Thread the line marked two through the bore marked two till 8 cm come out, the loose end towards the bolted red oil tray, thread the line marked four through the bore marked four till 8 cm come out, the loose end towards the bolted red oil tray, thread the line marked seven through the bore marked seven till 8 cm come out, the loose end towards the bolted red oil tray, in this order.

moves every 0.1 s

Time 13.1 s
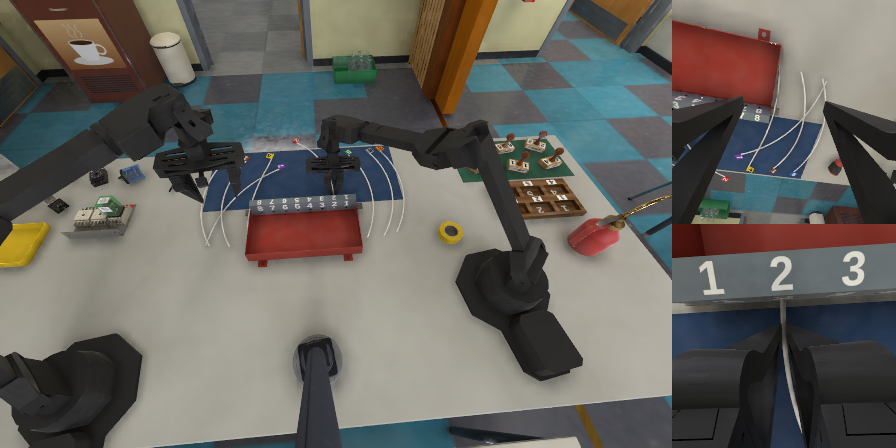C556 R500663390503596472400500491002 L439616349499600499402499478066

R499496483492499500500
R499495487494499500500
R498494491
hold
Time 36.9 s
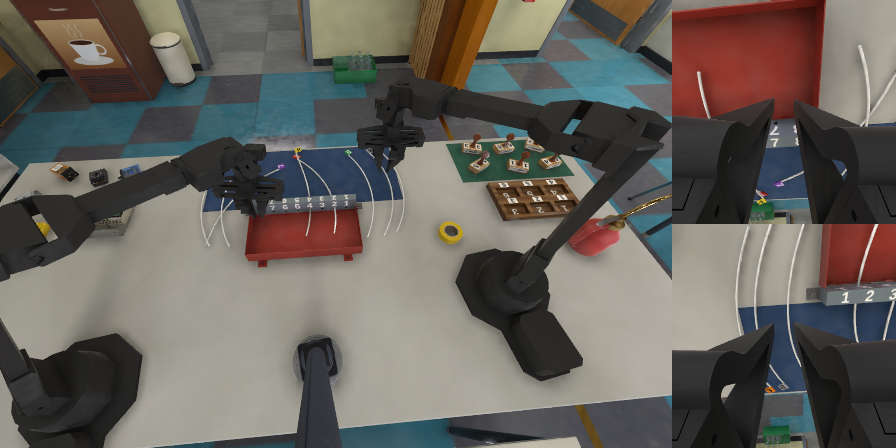C556 R532632384500600498400500491016 L449644358500600503400500507016

L414483502492504498500
L419488501492503498500
L430503500491503499500
L442517500490503500500
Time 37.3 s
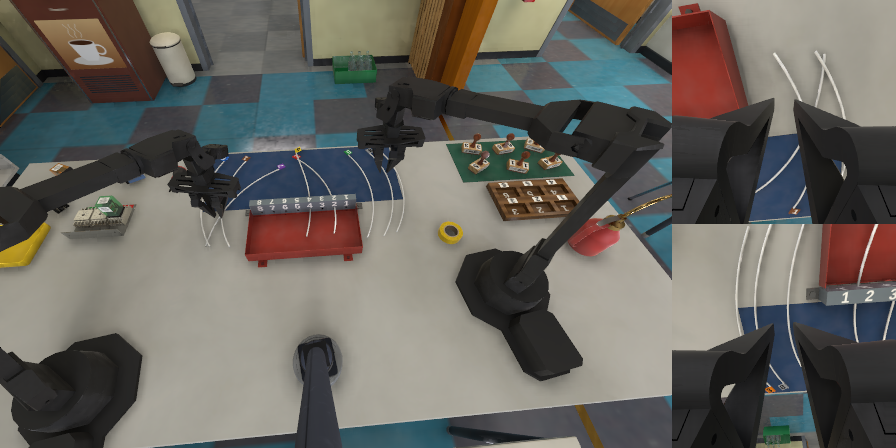C556 R532632384500600498400500491016 L427645359499600492401500511016

L459523501492503500500
L473524501494502500500
L485520501
L493511501498501499500
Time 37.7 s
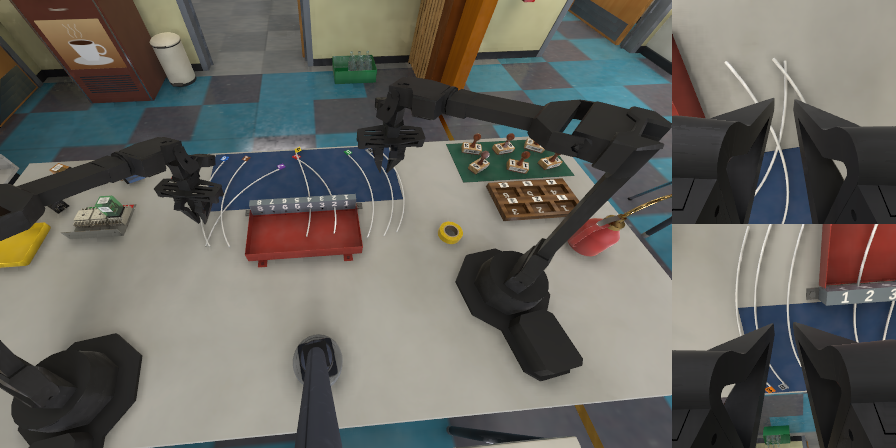C556 R532632384500600498400500491016 L413653359498599483401501515016

hold
hold
L501509503500498500500
L503518505501496501500
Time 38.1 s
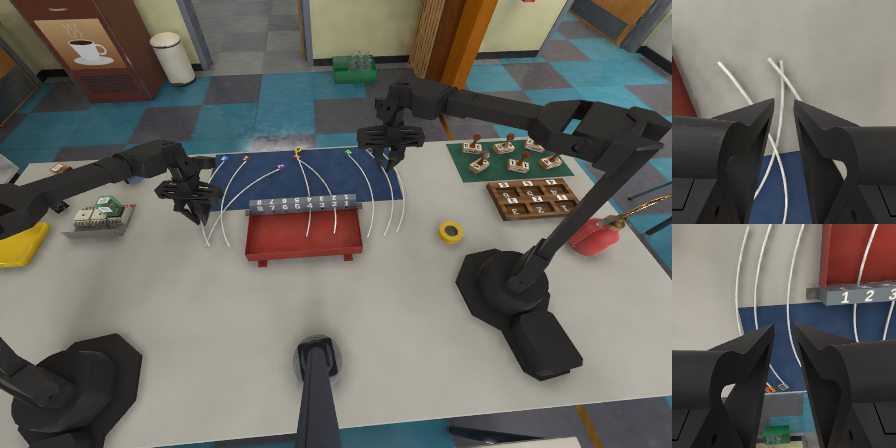C556 R532632384500600498400500491016 L413655359499598482401501515016

L503524506
L503525505501497500500
L502523502
L501520501
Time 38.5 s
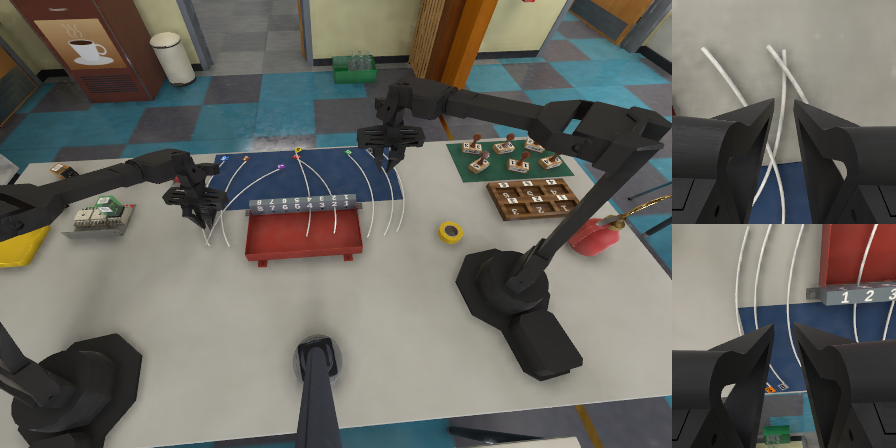C556 R532632384500600498400500491016 L413662360498598482401500512016

L501515501
L501511501
hold
hold
